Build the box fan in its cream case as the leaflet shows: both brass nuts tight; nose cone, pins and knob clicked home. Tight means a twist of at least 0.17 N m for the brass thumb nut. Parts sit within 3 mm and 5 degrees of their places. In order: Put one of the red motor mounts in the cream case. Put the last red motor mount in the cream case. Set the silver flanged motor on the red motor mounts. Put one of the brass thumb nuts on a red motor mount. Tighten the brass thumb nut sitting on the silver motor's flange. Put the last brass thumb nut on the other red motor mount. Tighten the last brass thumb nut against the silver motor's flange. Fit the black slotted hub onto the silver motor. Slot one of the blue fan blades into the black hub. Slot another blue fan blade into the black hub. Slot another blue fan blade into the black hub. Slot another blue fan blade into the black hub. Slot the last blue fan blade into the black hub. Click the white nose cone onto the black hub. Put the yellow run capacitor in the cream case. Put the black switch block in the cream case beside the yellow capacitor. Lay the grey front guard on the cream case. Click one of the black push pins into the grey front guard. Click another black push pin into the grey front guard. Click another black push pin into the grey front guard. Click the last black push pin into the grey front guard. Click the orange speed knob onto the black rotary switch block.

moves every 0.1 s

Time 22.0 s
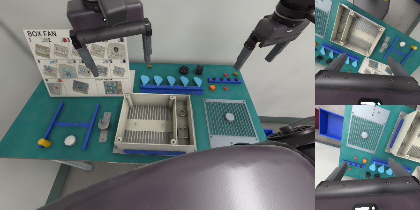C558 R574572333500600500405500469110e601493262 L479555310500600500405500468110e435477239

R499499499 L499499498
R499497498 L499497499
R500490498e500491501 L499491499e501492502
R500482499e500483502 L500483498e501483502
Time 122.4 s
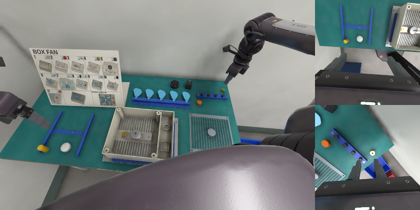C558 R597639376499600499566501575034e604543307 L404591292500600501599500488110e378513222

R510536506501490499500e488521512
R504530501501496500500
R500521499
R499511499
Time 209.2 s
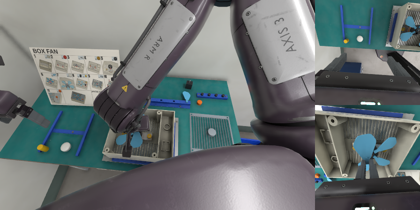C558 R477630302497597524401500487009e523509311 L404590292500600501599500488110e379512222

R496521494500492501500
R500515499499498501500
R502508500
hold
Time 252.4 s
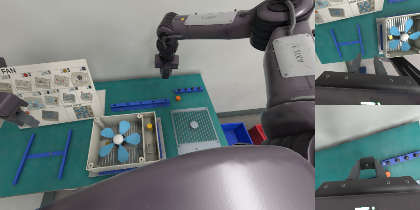C558 R511632385502596528600500492035e567538326 L405591291500600500599500489033e378514222

R493472458500517500500e501485497
R492484450499520500500e493488499
R491493445499522500500e484482499
R490498443500523500500e476476498
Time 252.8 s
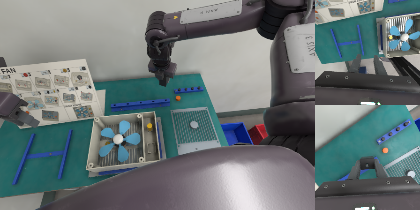C558 R507623361511596526591501459035e566530325 L405591291500600500599500489033e378514222

R491501443500523499500e471476497
R491501443499523499500e468478496
R491500443499524500500e468481495
R491500443499524500500e468484494
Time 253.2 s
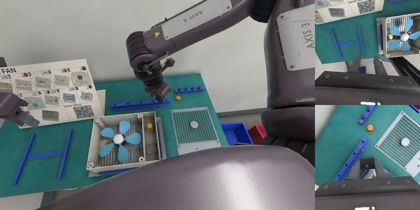C558 R503623340519596521575500433035e554520323 L405591291500600500599500489033e378514223

R491501442499523500500e468486493
R491501442499523500500e469490493
R491500443499523500500e470493492
R490500443500523500500e471496493
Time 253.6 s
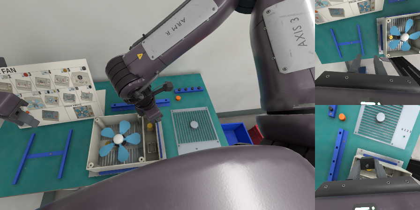C558 R498623312525596512543500410035e540514320 L405591291500600500599500489033e378514223

R490500442500523500500e471497492
R491503444499522500500e472499492
R492515455499518500500e473511497
R495527468499513500500
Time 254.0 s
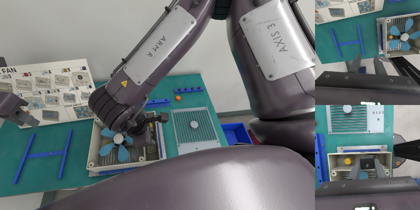C558 R494628291528596505514501401035e528516317 L405591291500600500599500489033e378514223

R498529483499507501500
R500524495
R501515499
R501508498
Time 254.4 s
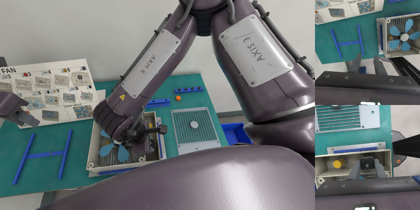C558 R493637288528596503510500401035e522524318 L405591291500600500599500489033e379514223

hold
hold
R501499500
hold
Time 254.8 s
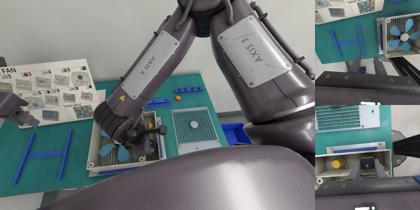C558 R493638288527596503511500401035e522525319 L405591291500600500599500489033e379514223

hold
hold
R501500500
R502501500
R502503500
